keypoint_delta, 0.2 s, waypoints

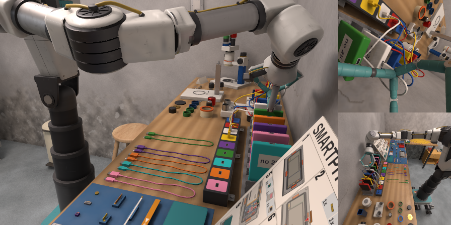R 295 227 725, 17 66 73, 25 -75 61, 0, tips 0 -4 164, 6 2 168, -8 2 167. Base. Camera 409, 0 36 93, 100 1 0

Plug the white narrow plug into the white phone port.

R500500500t500505497i487494492m511496493 B500500500
